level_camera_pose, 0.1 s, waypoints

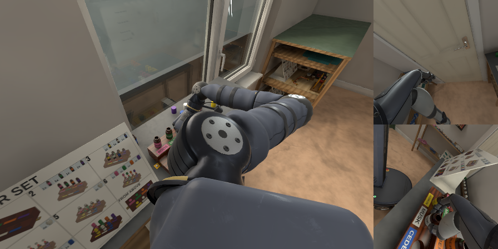R -4 557 444, 0 100 1, -69 0 -73, 23, tips 15 27 124, 24 64 125, 6 65 125, -10 42 56, -22 42 51. L -452 149 -305, 0 100 0, 97 0 -22, 96, tips 15 12 123, 21 -106 124, 4 -106 125, -13 -107 122, -28 -104 102. Base. Head -77 46. Camera 624, 0 72 69, 100 0 0
R499639361500600501431500427023t500500500i500500500m500500500r500500500l500500500 L387537174500600500597500478096t500500500i500500500m500500500r500500500l500500500 B500500500 E500500

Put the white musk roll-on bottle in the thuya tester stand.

R499638361500600500430500428024t500498500i500502500m500501500l501500500
